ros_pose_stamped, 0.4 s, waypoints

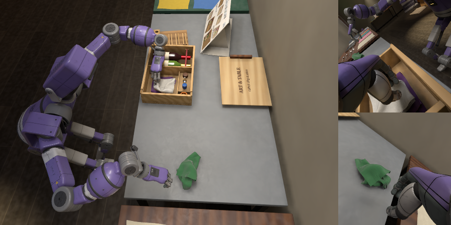R 596 -325 131, 0 0 -100, 100 0 0, 30, tips 15 24 124, 21 69 125, 4 69 125, -12 70 122. L 494 326 69, -1 -6 -100, 15 99 -6, 16, tips 15 -33 123, 21 -63 125, 4 -65 125, -13 -64 121. Base. Camera 714 -688 1202, -9 56 -83, 100 9 -4
right_pose: {position: {x: 0.5964, y: -0.3253, z: 0.1314}, orientation: {x: 0.707, y: 0.707, z: -0.002, w: 0.001}}
right_gripper: {position: 0.0297}
right_thumb: {thumb_x: 0.0148, thumb_y: 0.0245, thumb_z: 0.1242}
right_index: {index_x: 0.0210, index_y: 0.0690, index_z: 0.1250}
right_middle: {middle_x: 0.0042, middle_y: 0.0694, middle_z: 0.1255}
right_ring: {ring_x: -0.0125, ring_y: 0.0696, ring_z: 0.1218}
left_pose: {position: {x: 0.4936, y: 0.3264, z: 0.0692}, orientation: {x: -0.075, y: -0.997, z: 0.032, w: 0.002}}
left_gripper: {position: 0.0164}
left_thumb: {thumb_x: 0.0150, thumb_y: -0.0328, thumb_z: 0.1233}
left_index: {index_x: 0.0209, index_y: -0.0630, index_z: 0.1251}
left_middle: {middle_x: 0.0038, middle_y: -0.0654, middle_z: 0.1252}
left_ring: {ring_x: -0.0129, ring_y: -0.0642, ring_z: 0.1214}
base: {forward: 0.0000, left: 0.0000, turn_left: 0.000}

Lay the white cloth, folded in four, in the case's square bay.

right_pose: {position: {x: 0.5963, y: -0.3255, z: 0.1313}, orientation: {x: 0.707, y: 0.707, z: -0.001, w: 0.001}}
right_gripper: {position: 0.0300}
right_thumb: {thumb_x: 0.0150, thumb_y: 0.0239, thumb_z: 0.1242}
right_middle: {middle_x: 0.0043, middle_y: 0.0698, middle_z: 0.1254}
right_ring: {ring_x: -0.0124, ring_y: 0.0697, ring_z: 0.1218}
left_pose: {position: {x: 0.4926, y: 0.3270, z: 0.0429}, orientation: {x: -0.074, y: -0.997, z: 0.033, w: 0.003}}
left_gripper: {position: 0.0054}
left_thumb: {thumb_x: 0.0163, thumb_y: -0.0434, thumb_z: 0.1204}
left_index: {index_x: 0.0209, index_y: -0.0561, index_z: 0.1227}
left_middle: {middle_x: 0.0038, middle_y: -0.0606, middle_z: 0.1232}
left_ring: {ring_x: -0.0129, ring_y: -0.0592, ring_z: 0.1214}
base: {forward: 0.0001, left: 0.0002, turn_left: 0.000}
